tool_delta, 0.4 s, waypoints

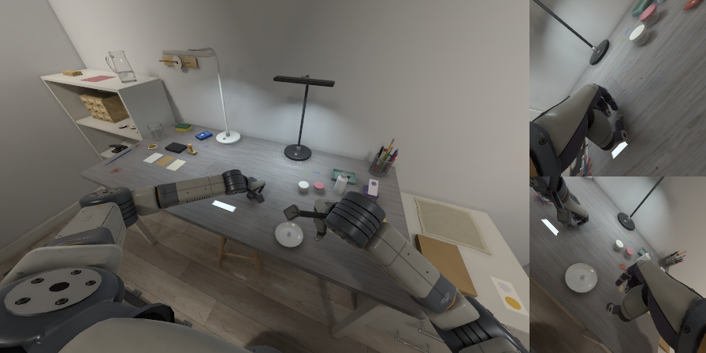R 150 443 282, 0 100 0, 14 0 99, 24, tips 15 20 124, 16 75 126, 6 44 74, -10 40 66, -21 40 59. L -37 582 537, -3 98 18, -60 12 -79, 11, tips 17 -29 106, 18 -65 108, 6 -44 75, -10 -40 66, -21 -39 60. Base. Camera 585, 0 66 75, 100 0 0

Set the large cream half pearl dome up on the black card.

R500500500500500500501t500500500m500500500r500500499l500500500 L500500506500500500501t500501500i499499499m500500500r499500500l500500500 B500500500
